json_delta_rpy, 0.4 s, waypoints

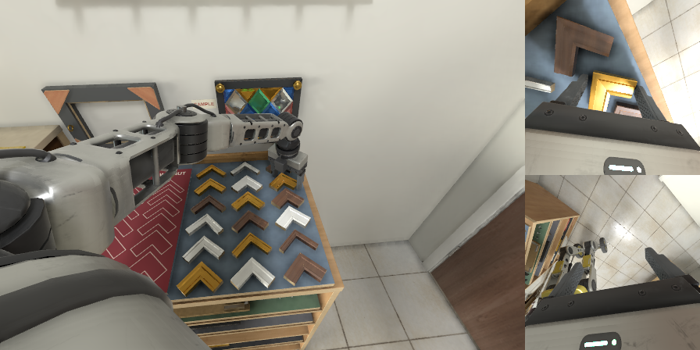R 273 -374 360, 0 0 -100, 0 -100 0, 110. L 589 287 32, 10 -1 -99, -5 -100 0, 84. Base. Head 35 43. Camera 108 48 545, 60 42 -68, 57 -82 0

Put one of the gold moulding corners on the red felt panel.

{"left": {"position": {"x": -0.1, "y": 0.1, "z": -0.2}, "grip": 0.55}}
